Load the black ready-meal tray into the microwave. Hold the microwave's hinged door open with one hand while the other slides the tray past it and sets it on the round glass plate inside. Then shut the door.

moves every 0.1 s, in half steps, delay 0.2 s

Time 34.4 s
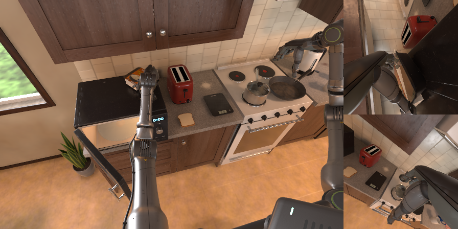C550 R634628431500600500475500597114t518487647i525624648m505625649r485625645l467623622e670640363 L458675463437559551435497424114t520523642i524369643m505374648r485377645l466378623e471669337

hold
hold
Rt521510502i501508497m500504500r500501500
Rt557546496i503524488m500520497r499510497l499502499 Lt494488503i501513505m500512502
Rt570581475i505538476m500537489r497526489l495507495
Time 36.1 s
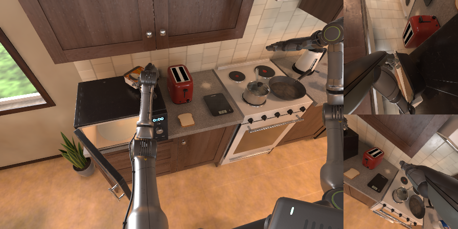C550 R629627431498600501469499595036t566624588i532672615m505682621r479673616l453644604e669640364 L458671461437559550436497423114t517524641i526368643m507374649r485377645l466378623e471668338

R370448468505454516500i500503496 L505448452500482500500t497489503m498511501
R364446463503452518500 L503444443500480500500
R362444457502452516500 L503444436500476500500
R364444453502452516500i500502498 L502444429501472502500
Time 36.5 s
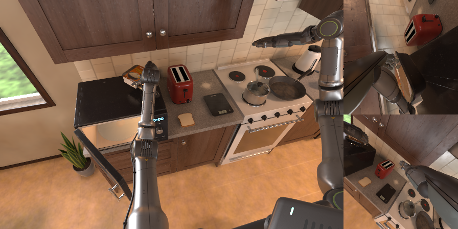C550 R611620428489599502449493586035t566624588i532670617m505682621r479673616l453645604e661638368 L459665456433559545442497418114t518524641i526369643m506374649r485377645l466378623e472669337

R365444448502452513500i500503497 L505448422500470500500
R367444444502452513500 L504452418500470500500
R369444440502454513500i501502497 L503456416498470501500
R370444437501454512500 L500458416498470501500
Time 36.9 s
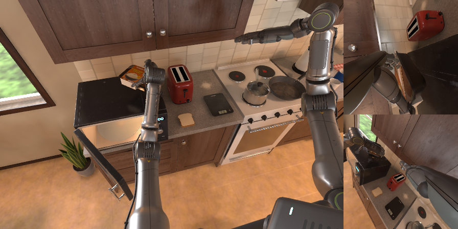C550 R590612422482598499429487569035t566624588i532671616m505682621r479673616l453645604e649635373 L459657445428559536454497411114t518524641i526369643m506375649r485377645l466378623e475671337

R372446433503454510500 L501462413498470501500
R372446430503454510500i500502498 L501464413498470501500
R372446427503456510500 L499466411500470500500t498489503i499514505
R375446423503456510500i500502497 L499468411500470500500
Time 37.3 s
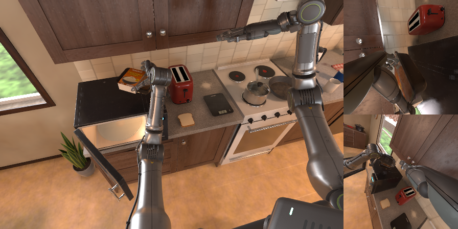C550 R570604413477597495415482550035t566624588i532670616m505682621r479673616l453645604e634630377 L459651432423559524468497405114t518524641i526369643m506375649r485377645l466378623e479674336

R376446422503458510500 L498470410498470501500
R379448420504458509500i500499500 L497470411498470501500
R380448417504460509500i500499501 L497472411498472501500
R380448414504462509500 L497472411498472501500
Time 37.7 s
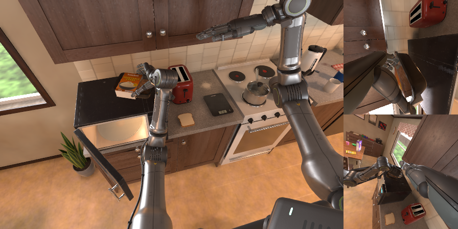C550 R550596403474596491407477528036t566624588i532672614m505682621r479673616l453645604e618625379 L458647418420559512483498401114t519524641i525368643m506375649r485377645l466378623e482676336

R381450411504462509500 L495472412500472503500
R382450410504464509500 L492470412500472503500
R386452408504464509500 L493468413501474504500
R386452405504466509500 L492464414502476506500t496489503i500515505
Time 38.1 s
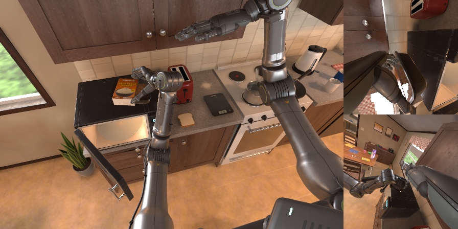C550 R531588390472595487404473507035t566624588i532671615m505682621r479673616l453645604e602620377 L458643405419559501497498400114t519524641i525368643m506375649r485377645l466378623e486677335

R388452404505468511500 L490462415504476509500
R389454403505470511500 L489460417504476512500
R391454401504470512500 L487460421504478512500
R392456400504472512500 L488460427504480512500
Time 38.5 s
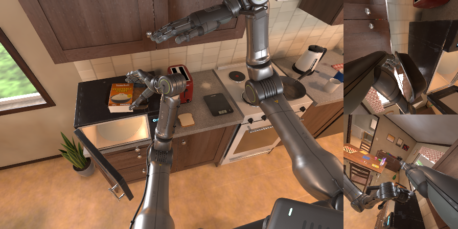C550 R513581377470594484406468489035t566624588i532671615m505682621r479673616l453645604e586614374 L456638391418557492510500401114t519525641i525369643m506375649r485377645l466378623e489677335

R394458396504474512500 L488462437504484512500
R394460396504476512500 L491466444504486512500
R398460394505476511500 L493472453503488510500t495489503i501515505m499510501
R398460394505478511500 L495476459503490508500
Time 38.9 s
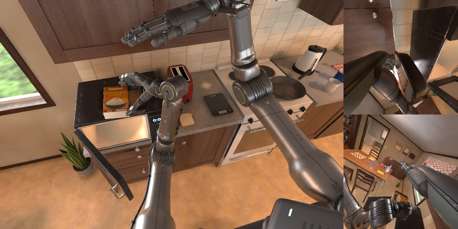C550 R493573360467593481411463472035t566624588i532671615m505682621r479673616l453645604e568607365 L453632379416552485521504402114t519525641i525369644m506375649r485377645l466378623e492678335

R401462392505480511500 L496482468502492506500
R404464392504482512500 L499484476501494504500
R414468402504486512500 L501488484
R426474416504488512500
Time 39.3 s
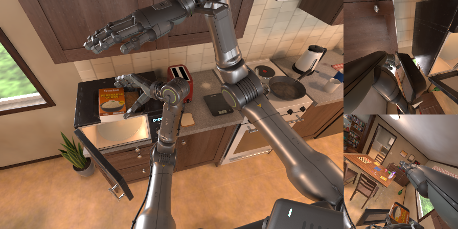C550 R479568346465592480416460462035t566624588i532671615m505682621r479673616l453645604e558602359 L452629374415550482525506403114t518525641i526369644m506375649r485377645l466378623e492678335

R446480433504492509500
R463486453503494508500
R480490470
hold
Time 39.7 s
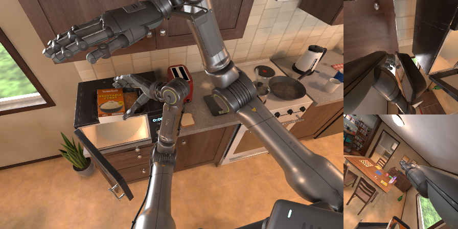C550 R466564333462590480421457456035t566624588i532671615m505682621r479673616l453645604e549598351 L451628373415549481526507404114t518525641i526369644m506375649r485377645l466378623e493678335

hold
hold
hold
hold
hold
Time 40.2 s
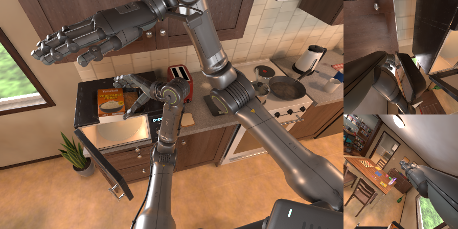C550 R464564331461590480422456455035t566624588i532671615m505682621r479673616l453645604e547597348 L452628373415549480526506404114t518525641i526369644m506375649r485377645l466378623e493678335

hold
R508498494 L506496498
R510496493 L509496499
hold
Li499514504
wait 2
